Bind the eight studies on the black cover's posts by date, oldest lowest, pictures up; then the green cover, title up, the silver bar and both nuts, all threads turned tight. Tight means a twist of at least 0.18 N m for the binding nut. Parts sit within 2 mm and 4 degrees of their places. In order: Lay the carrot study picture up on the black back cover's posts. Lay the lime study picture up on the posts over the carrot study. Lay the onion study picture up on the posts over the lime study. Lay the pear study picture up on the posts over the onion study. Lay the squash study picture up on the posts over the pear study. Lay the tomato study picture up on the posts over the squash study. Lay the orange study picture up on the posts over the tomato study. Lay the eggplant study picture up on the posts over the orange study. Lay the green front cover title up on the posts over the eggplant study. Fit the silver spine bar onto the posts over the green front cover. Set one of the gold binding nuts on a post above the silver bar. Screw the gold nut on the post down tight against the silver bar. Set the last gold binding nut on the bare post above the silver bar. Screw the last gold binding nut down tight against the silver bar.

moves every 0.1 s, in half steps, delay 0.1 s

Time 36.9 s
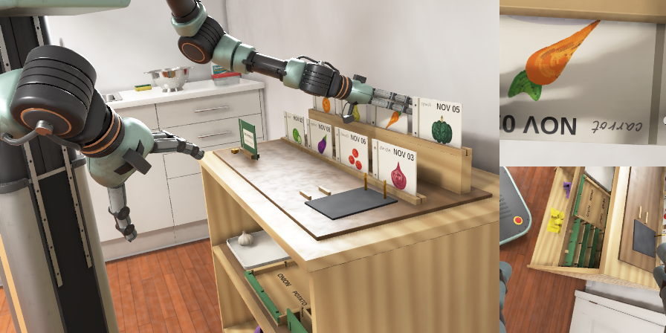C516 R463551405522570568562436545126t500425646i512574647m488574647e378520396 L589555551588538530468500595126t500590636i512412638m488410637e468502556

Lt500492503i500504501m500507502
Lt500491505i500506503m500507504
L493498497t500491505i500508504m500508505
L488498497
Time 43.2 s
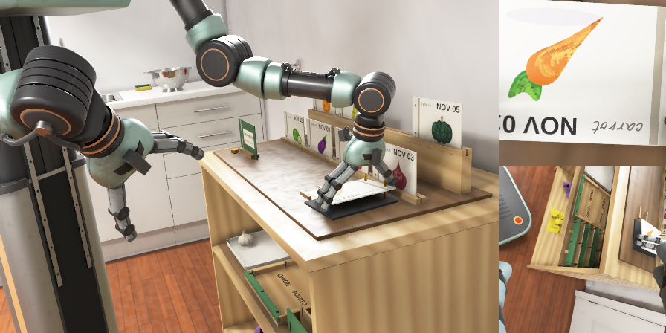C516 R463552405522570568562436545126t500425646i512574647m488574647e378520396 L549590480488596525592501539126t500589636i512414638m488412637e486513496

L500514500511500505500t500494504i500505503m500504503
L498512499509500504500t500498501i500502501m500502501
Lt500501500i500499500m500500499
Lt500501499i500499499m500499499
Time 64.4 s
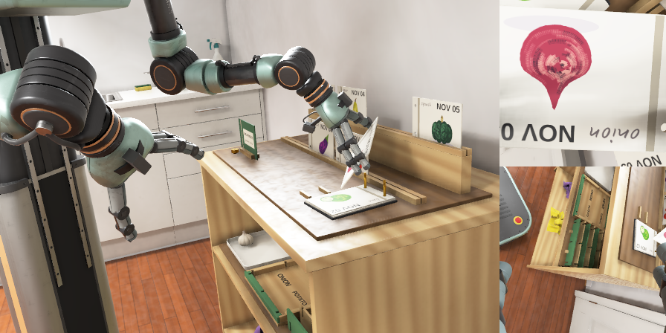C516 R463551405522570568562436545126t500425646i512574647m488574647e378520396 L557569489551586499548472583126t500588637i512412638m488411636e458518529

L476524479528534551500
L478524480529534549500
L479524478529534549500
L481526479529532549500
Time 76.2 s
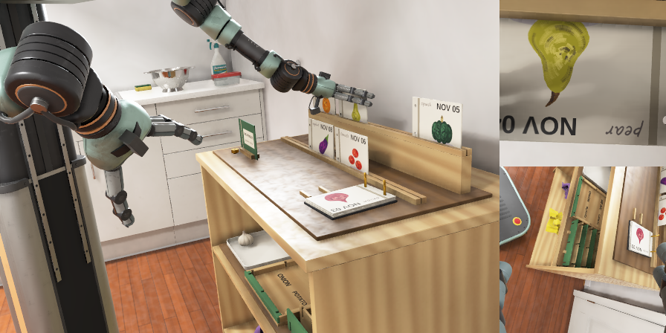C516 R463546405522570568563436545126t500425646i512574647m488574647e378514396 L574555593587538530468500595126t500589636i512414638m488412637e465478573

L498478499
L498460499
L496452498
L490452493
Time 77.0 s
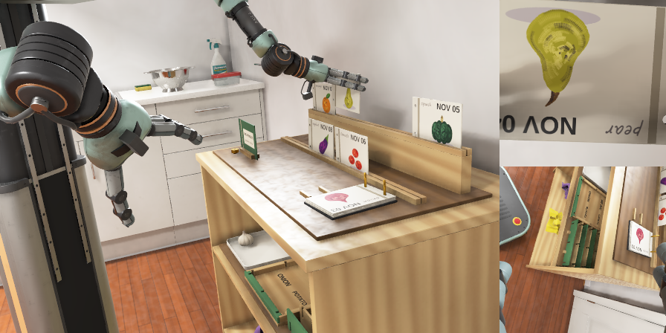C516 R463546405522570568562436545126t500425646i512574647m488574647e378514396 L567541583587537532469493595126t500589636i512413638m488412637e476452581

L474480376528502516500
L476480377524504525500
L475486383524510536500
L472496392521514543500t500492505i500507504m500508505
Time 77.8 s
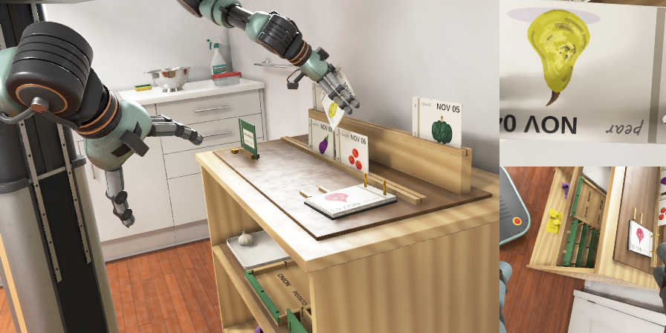C516 R463546405522570568563436545126t500425646i512574647m488574647e378514396 L555543537564569532502456590126t500590636i512414639m488412638e465478573

L475562399504534552500
L485566396506538552500
L493568393509542556500
L496566392513542557500
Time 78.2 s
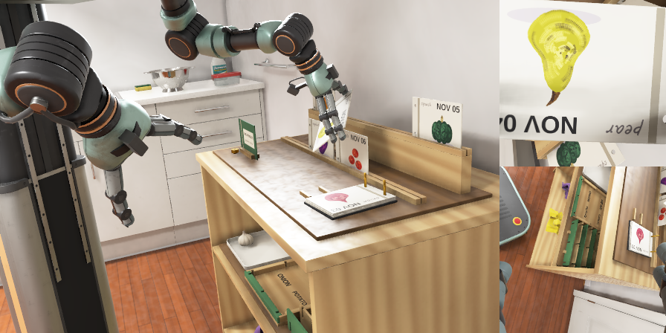C516 R463546405522570568562436545126t500425646i512574647m488574647e378514396 L551558515540589522542461582126t500590636i512414639m488412638e462505547

L495562398513540556500
L496560401513540557500
L497558403515542556500
L495552413515540552500
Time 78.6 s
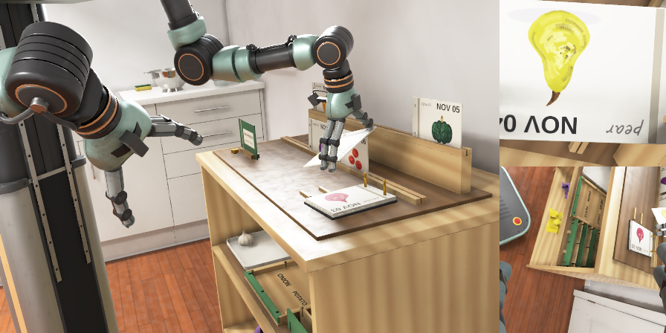C516 R463546405522570568563436545126t500425646i512574647m488574647e378514396 L550573491504597525580482558126t500590636i512414639m488412638e474513513

L494546426514536545500
L494542441510532537500
L494540458509522525500
L494532478505512515500
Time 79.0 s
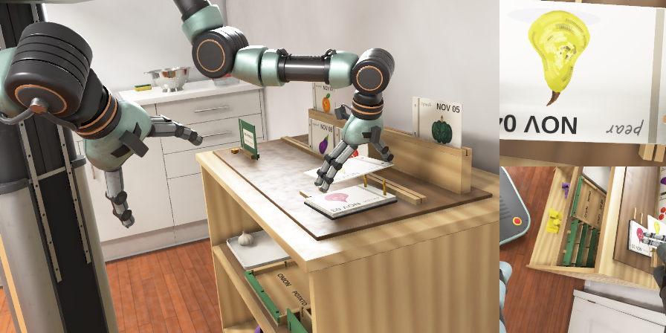C516 R463546405522570568563436545126t500425646i512574647m488574647e378514396 L549582480486593534592499540126t500590636i512414639m488412638e486507494

L496516494502506505500
hold
L499498502
hold
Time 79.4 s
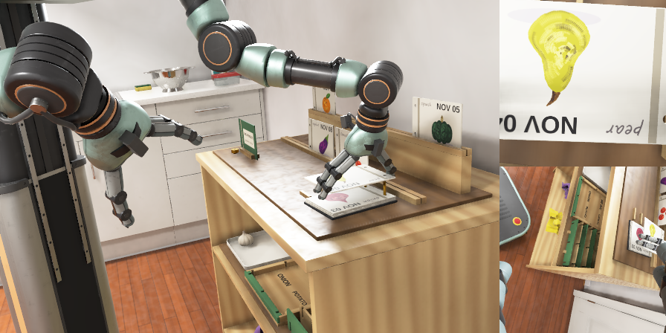C516 R463546405522570568562436545126t500425646i512574647m488574647e378514396 L549583480485593535592500538126t500590636i512414639m488412638e488506492

L499500502498498499500
L497502501494498498500
L497506501493500497500
L497508503
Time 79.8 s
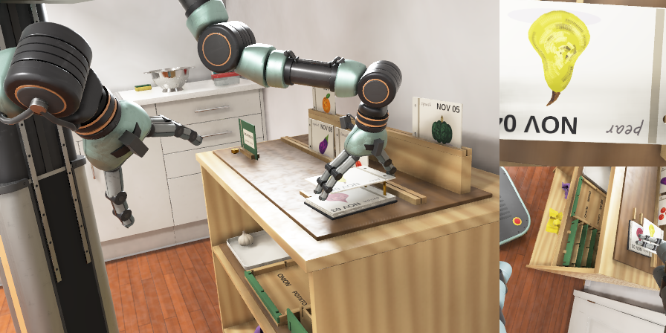C516 R463546405522570568563436545126t500425646i512574647m488574647e378514396 L549585480486594531592500539126t500590636i512414639m488412638e487507493

L497508503
L498508499
L498508499
L498508499
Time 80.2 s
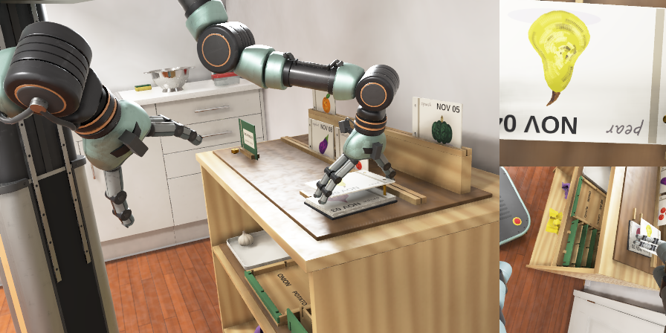C516 R463546405522570568563436545126t500425646i512574647m488574647e378514396 L549586480487594531592500539126t500590636i512414639m488412638e488506493

L497508501
L499508502
L499508502
L497508501
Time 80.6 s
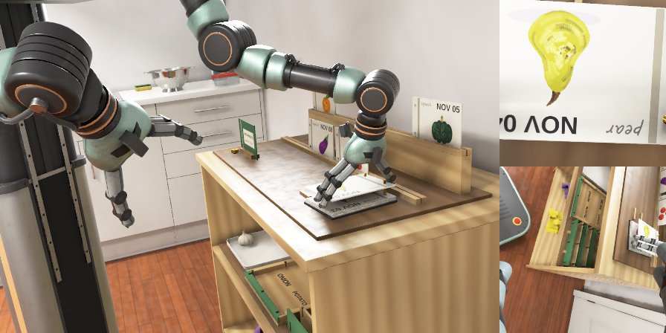C516 R463546405522570568562436545126t500425646i512574647m488574647e378514396 L549589480486594531592500539126t500590636i512414639m488412638e488506492

L498506499
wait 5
L497500503
hold
hold
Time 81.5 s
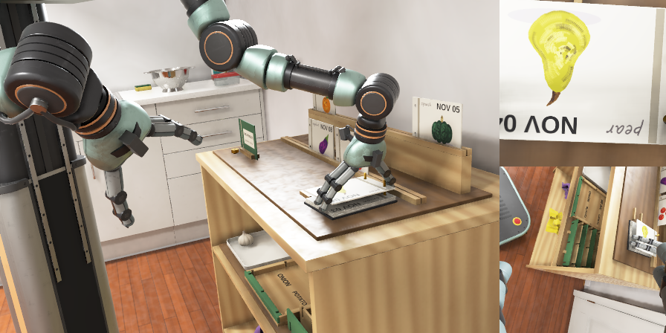C516 R463546405522570568562436545126t500425646i512574647m488574647e378514396 L549590480487594531592500539126t500590636i512414639m488412638e489506492

L497502501
L497504501t500494504i500505503m500506503
L496504500t500498501i500502501m500502501
L496502500t500500499i500499499m500499499
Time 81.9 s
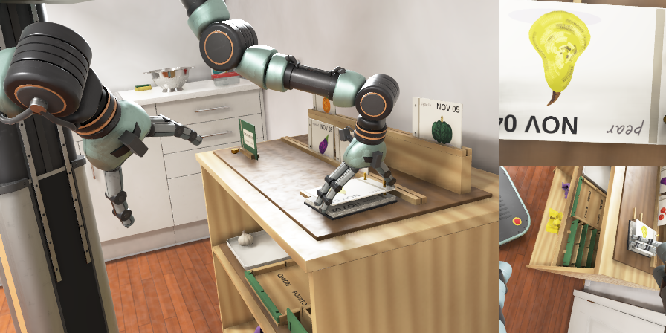C516 R463546405522570568562436545126t500425646i512574647m488574647e378514396 L549590480487594531592500539126t500591636i512414639m488412638e489506492

Lt500501499i500497498m500497498
L497500501500500500500t500502498i500496497m500496497
Lt500502498i500496497
Lt500502498
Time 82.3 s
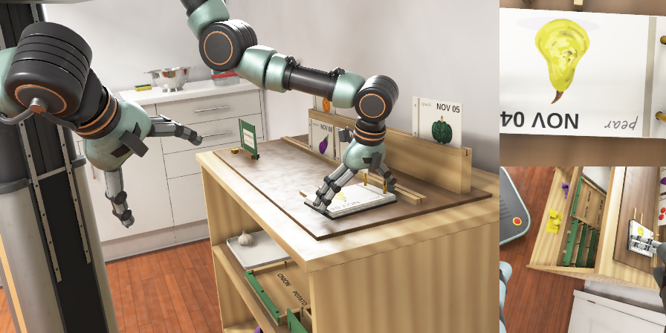C516 R463546405522570568563436545126t500425646i512574647m488574647e378514396 L548591480487594532592500539126t500593633i512410636m488408635e488506492

hold
L499494502t500501500
L499476502t500500501i500499500
L498456504502498501500i500499500
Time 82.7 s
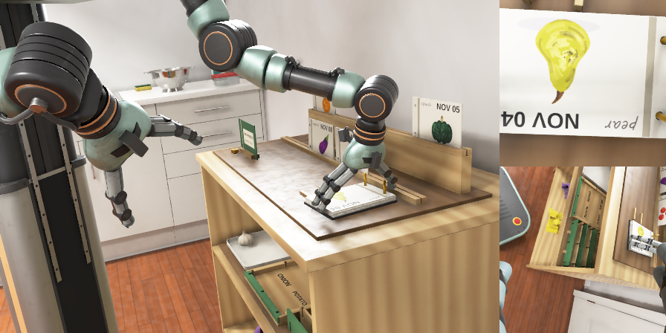C516 R463546405522570568563436545126t500425646i512574647m488574647e378514396 L548588480487594531592500539126t500595633i512409635m488408635e488506492

L499450508i500499500
L499456508504500502500t500499500i500499499
L498474506
hold
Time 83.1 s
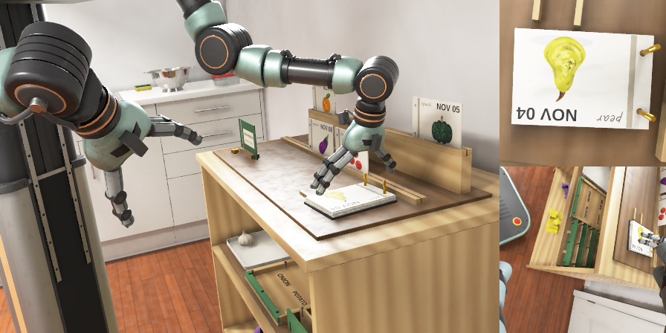C516 R463546405522570568562436545126t500425646i512574647m488574647e378514396 L548581481486593533592500539126t500593633i512408635m488408635e486507494

hold
hold
L512492507495490487500
L526486515489480469500
L535480526486472457500
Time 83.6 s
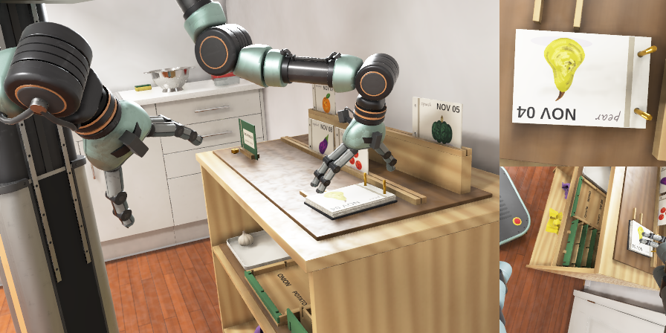C516 R463546405522570568563436545126t500425646i512574647m488574647e378514396 L550580482491595530590495543126t500593633i512408634m488408635e484509498

L541478530482466449500
L546478530480466444500
L547478528481466442500
L547478528480464444500
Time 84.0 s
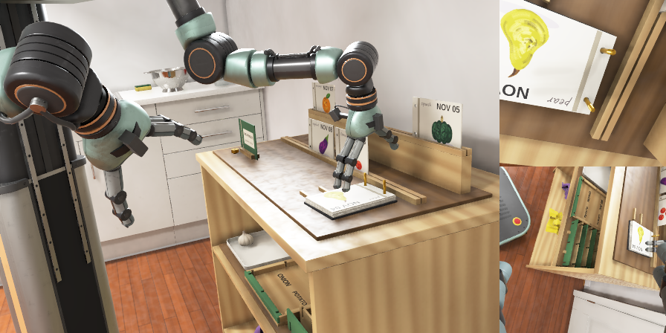C516 R463546405522570568562436545126t500425646i512574647m488574647e378514396 L560576487521596519570471565126t500593633i512408634m488408635e475513510

L548478529480462444500
L549478527480464444500
L548476529479464441500
L548474529477464442500
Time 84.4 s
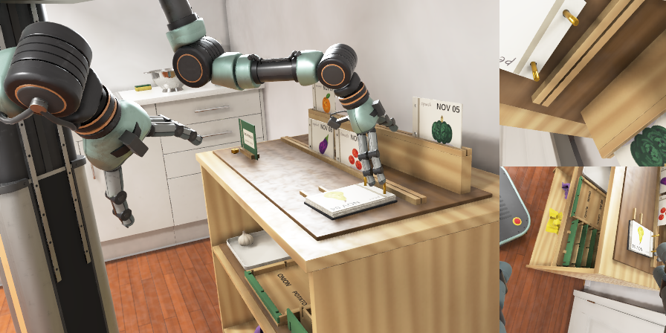C516 R463546405522570568563436545126t500425646i512574647m488574647e378514396 L573570494558580517529460587126t500593633i512408634m488408634e468514517

L548472529476464444500
L553468529475464446500
L553464529473466445500
L554460527470468448500
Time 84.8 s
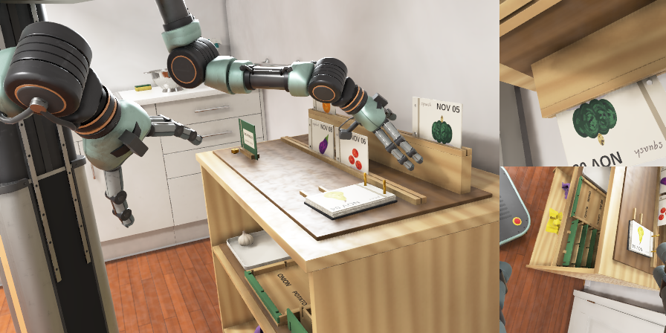C516 R463546405522570568562436545126t500425646i512574647m488574647e378514396 L584564500578559522496470595126t500593633i512408634m488408634e467514518

L553458524467468449500
L545462521471474460500
L531472515479482472500
L516482509489490485500
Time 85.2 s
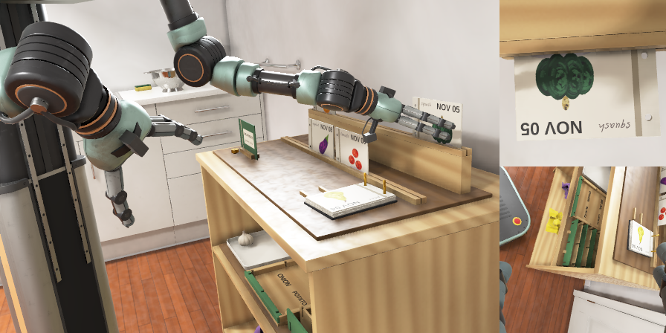C516 R463546405522570568563436545126t500425646i512574647m488574647e378514396 L595556505589536529469498595126t500593633i512408634m488408634e472513516

L503492503496496494500
hold
hold
L515506506
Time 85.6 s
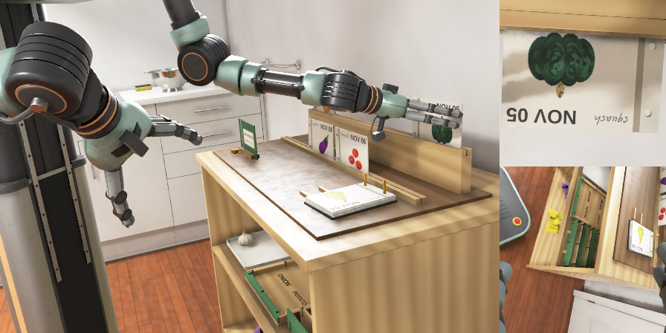C516 R463546405522570568562436545126t500425646i512574647m488574647e378514396 L596555505589534530468500595126t500593633i512408634m488408634e473513516

L533512510
L540508513
L532502511
L518498508
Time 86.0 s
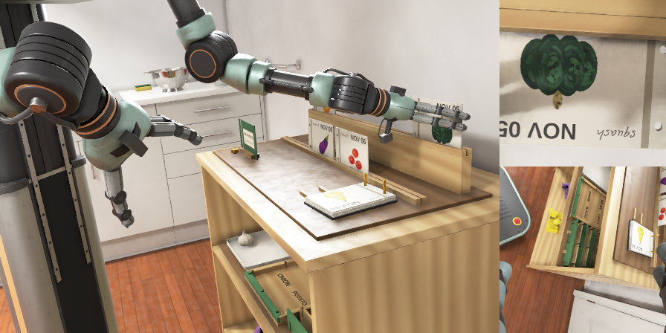C516 R463546405522570568563436545126t500425646i512574647m488574647e378514396 L603557508589534531468500595126t500593633i512408634m488408634e480511514

hold
hold
Lt500497503i500505504m500504503
Lt500489508i500512509m500512508
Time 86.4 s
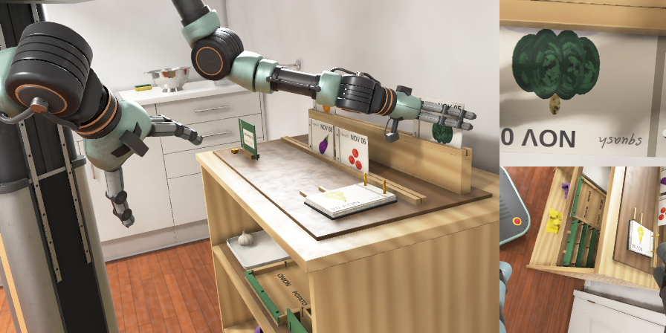C516 R463546405522570568562436545126t500425646i512574647m488574647e378514396 L604557508589534530468500595126t500593633i512408634m488408635e481510514

Lt500488508
Lt500499500i500500499m500501500
Lt500496502i500501499m500502501
Lt500492504i500504501m500505502
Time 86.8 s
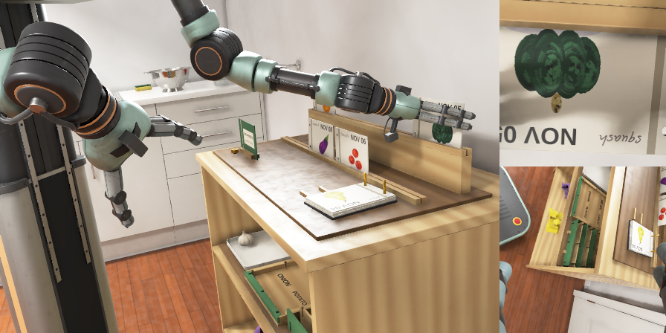C516 R463546405522570568562436545126t500425646i512574647m488574647e378514396 L604557508589534530468500595126t500591636i512412638m488411637e481510514

Lt500490506i500506503m500507504
L494496500m500508504
L490496498t500491505i500506503m500508504
L493498497
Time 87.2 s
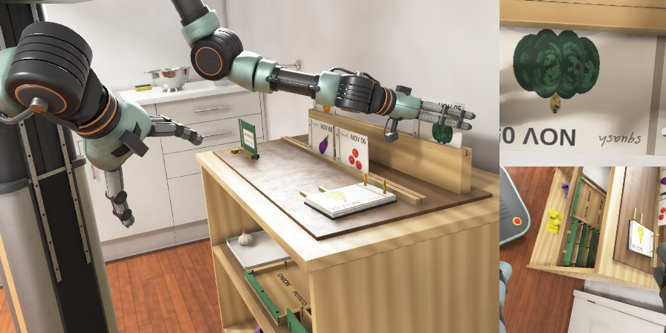C516 R463546405522570568562436545126t500425646i512574647m488574647e378514396 L603557508589534531468500595126t500589637i512413638m488411637e480511514

Li500506503
L496498500
hold
hold
L498482499
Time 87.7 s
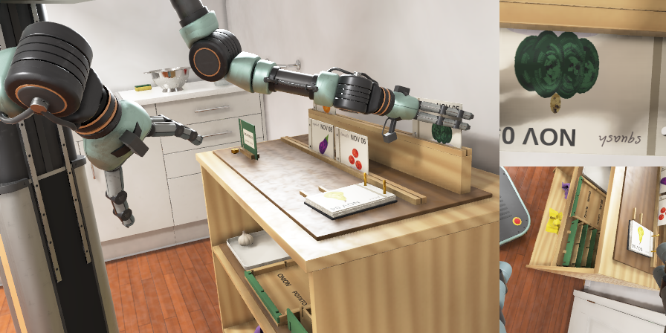C516 R463546405522570568563436545126t500425646i512574647m488574647e378514396 L603557508589534530468500595126t500589637i512413638m488411637e480511514

L496464498
L496454500
L492454499499502502500
L469458491503504503500
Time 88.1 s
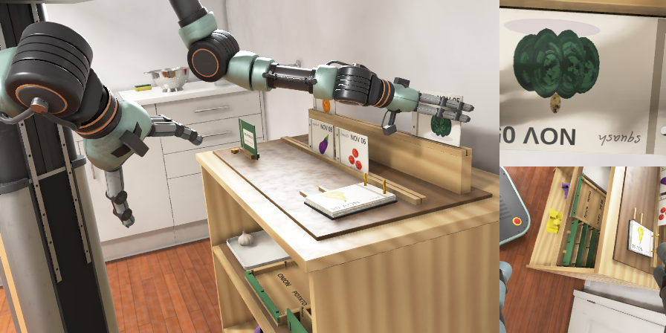C516 R463546405522570568563436545126t500425646i512574647m488574647e378514396 L603550507589534530468500595126t500589637i512413638m488412637e478511517

L443466480507508509500
L430486475516518524500
L431506473523530538500
L435524473528536547500t500493504i500507504
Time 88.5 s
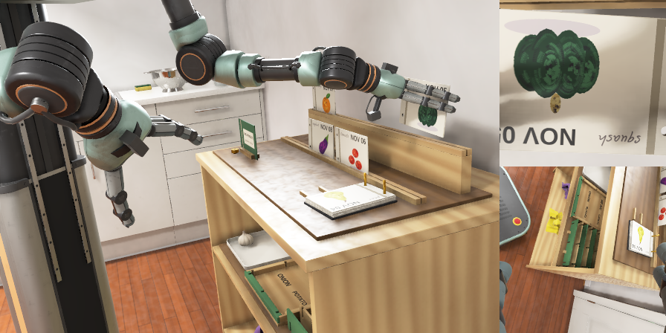C516 R463546405522570568562436545126t500425646i512574647m488574647e378514396 L591546503587544525478489597126t500589637i512413638m488412637e468513523

L442532473527536548500
L444536474525536549500
L444538472522536551500
L444536472524536551500
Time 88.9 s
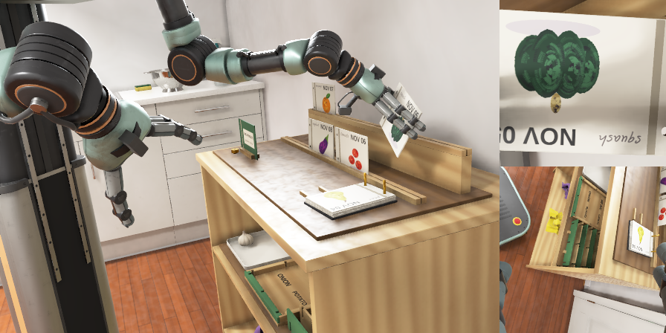C516 R463546405522570568563436545126t500425646i512574647m488574647e378514396 L578554497571569514512469594126t500589636i512413638m488412637e466513525

L447534471522536551500
L446536473521536552500
L446538473521536552500
L448538474521536552500
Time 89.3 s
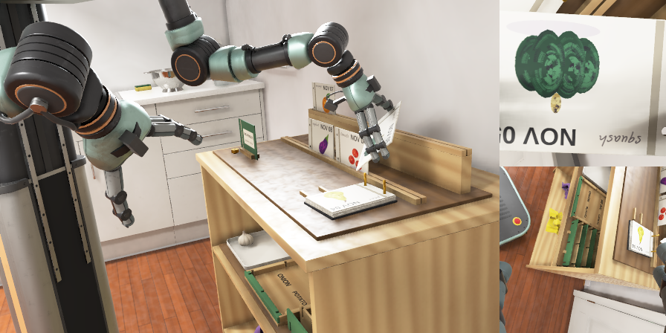C516 R463546405522570568562436545126t500425646i512574647m488574647e378514396 L565563490540591512552467578126t500589636i512413638m488412637e470513519

L448540474521536552500
L450540475521536552500
L451542477519536552500
L458544480518536549500
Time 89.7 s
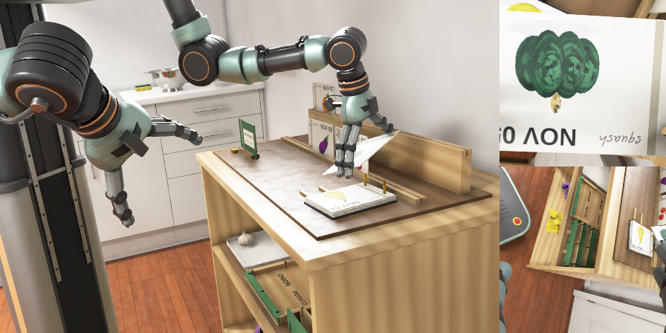C516 R463546405522570568563436545126t500425646i512574647m488574647e378514396 L555572485511598518578480559126t500589636i512413638m488412637e477512507

L466546483518532545500
L477544488513524531500i500506503m500508505
L485538494507516520500
L492522499502508510500
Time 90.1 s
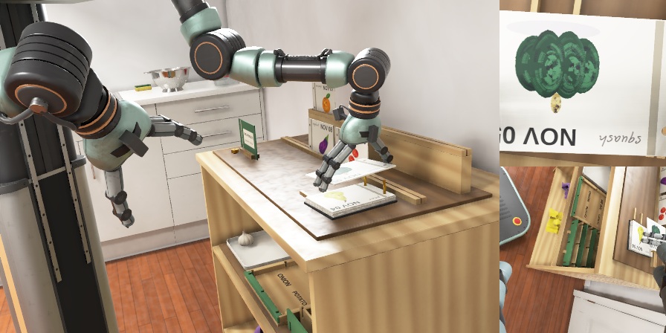C516 R463546405522570568563436545126t500425646i512574647m488574647e378514396 L548582482489595529592499540126t500589636i512413638m488412637e484509497

L496506500
hold
hold
hold
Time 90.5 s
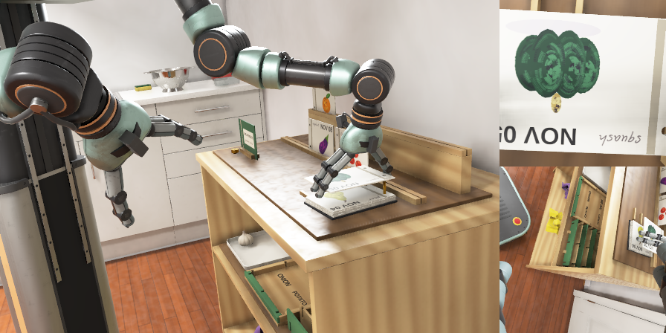C516 R463546405522570568562436545126t500425646i512574647m488574647e378514396 L548583482487595530593501538126t500589636i512413638m488412638e485508496

hold
hold
L501498503
hold
hold
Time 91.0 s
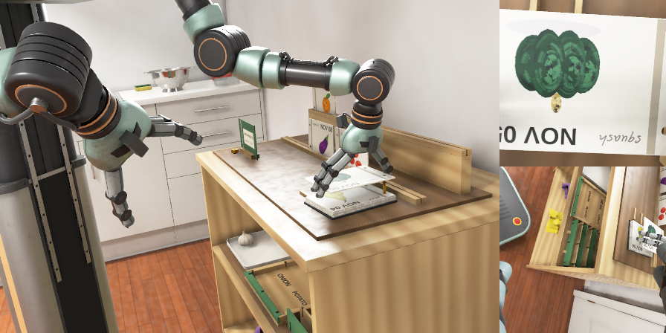C516 R463546405522570568562436545126t500425646i512574647m488574647e378514396 L548584482487595530592501538126t500589636i512413638m488412638e485508496

L498498499
hold
L498500499
L498502499496500498500
L498506499494498498500
L497508501
L496508500
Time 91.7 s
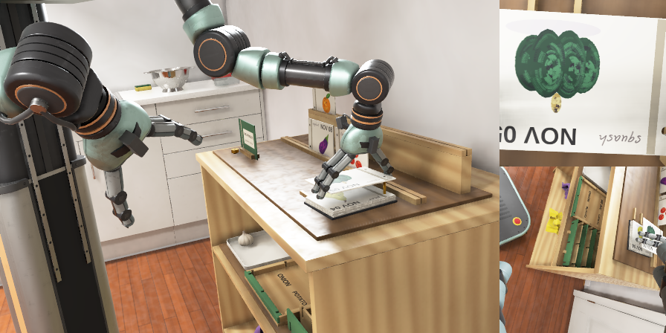C516 R463546405522570568562436545126t500425646i512574647m488574647e378514396 L548585482487595527592501539126t500589636i512413638m488412638e485508497

L497508501
L497508501
L497508501
L498508499
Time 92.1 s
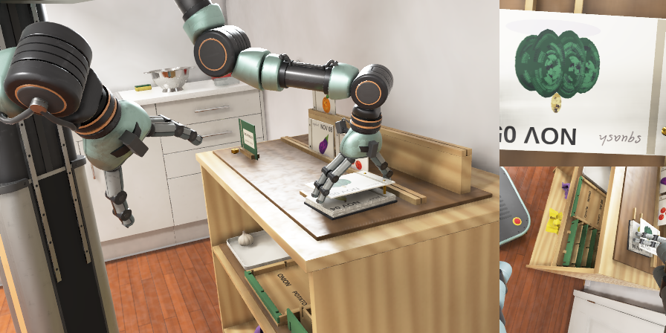C516 R463546405522570568563436545126t500425646i512574647m488574647e378514396 L548587482487595527592501539126t500589636i512413638m488412638e485508497

L500508500
L499508502
L499508502
L500506500
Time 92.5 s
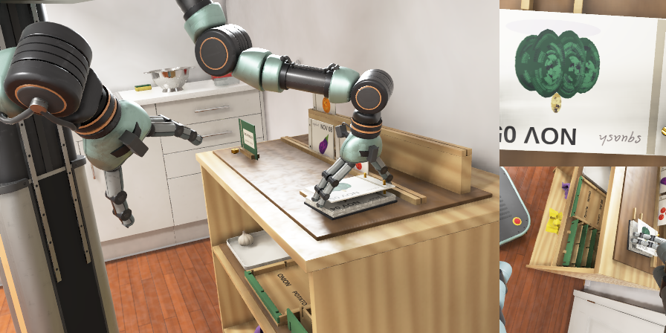C516 R463546405522570568562436545126t500425646i512574647m488574647e378514396 L548589482487595527592501539126t500589636i512413638m488412638e486508496

L498502499
hold
hold
hold
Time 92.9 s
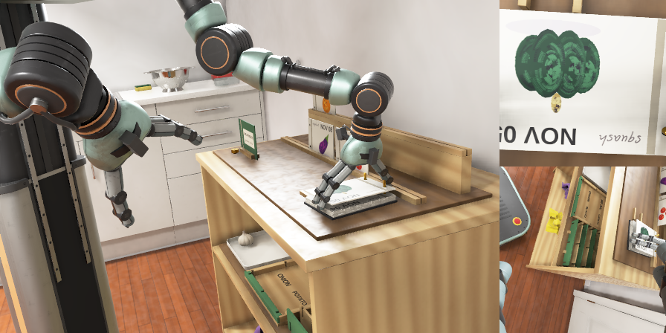C516 R463546405522570568562436545126t500425646i512574647m488574647e378514396 L548590482487595527592501539126t500589636i512413638m488412638e486508496

hold
hold
L497496501
hold
L497498501
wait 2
Lt500496502i500503502m500504502
Lt500501500i500500501m500500501
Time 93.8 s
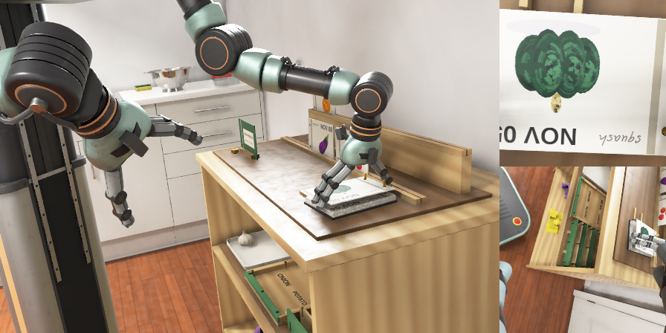C516 R463546405522570568563436545126t500425646i512574647m488574647e378514396 L548590482487595527592501539126t500590636i512413638m488412638e486508496

Lt500501499i500498499m500498499
Lt500502498i500497498m500497498
Lt500503497i500496496m500497497
Lt500503498i500496497
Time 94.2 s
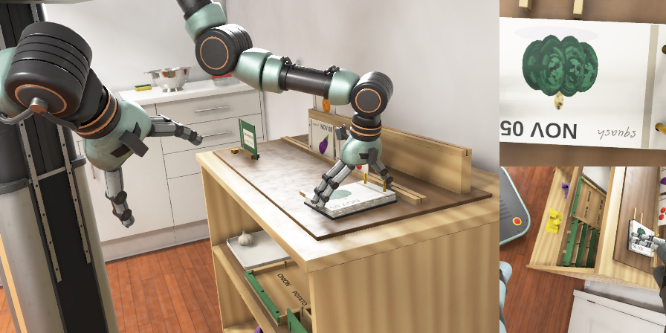C516 R463546405522570568562436545126t500425646i512574647m488574647e378514396 L548590482487595527592501539126t500591635i512411638m488409636e486508496

hold
Li500498499
L498488499i500499499
L501468498504500500500
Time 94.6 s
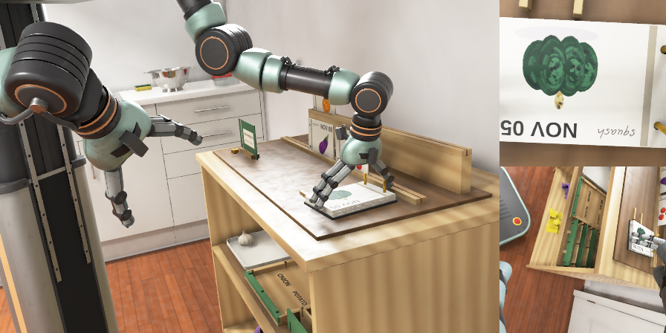C516 R463546405522570568562436545126t500425646i512574647m488574647e378514396 L548590482487595527592501539126t500594633i512408635m488408634e486508496

L502456496506500500500
L502456494509500504500
L502466496507500503500
L501484498504500502500
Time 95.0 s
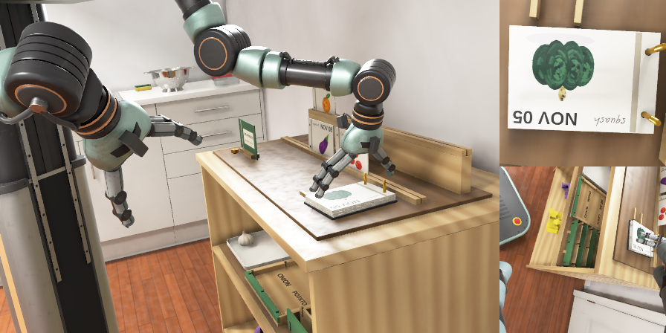C516 R463546405522570568562436545126t500425646i512574647m488574647e378514396 L548582481486594532592500539126t500594633i512408634m488407634e486507494

hold
hold
L497492516500492485500t500498501i500501501m500502501
L496486531498482469500
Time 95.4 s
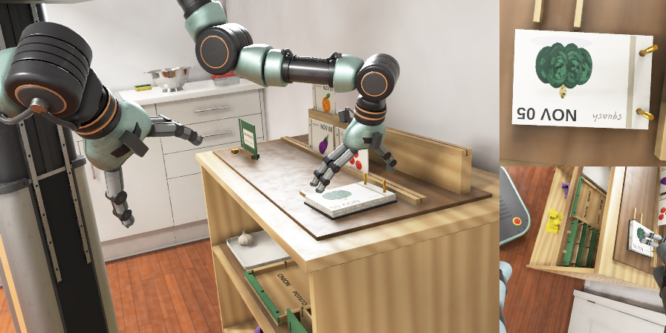C516 R463546405522570568563436545126t500425646i512574647m488574647e378514396 L549580482489594533591497541126t500594633i512408635m488408635e484508495

L493482547497476455500
L492476555496472448500
L490474561496468442500
L491474562494468441500
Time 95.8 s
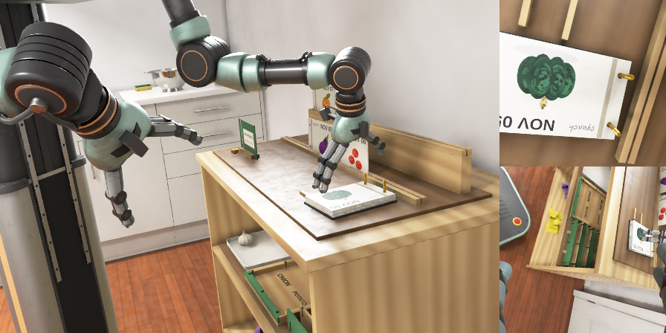C516 R463546405522570568562436545126t500425646i512574647m488574647e378514396 L548576493517594531575468558126t500592634i512409635m488409635e467515509

L492474560494470441500
L494476560494470441500
L493480562493470440500
L494482565493470440500
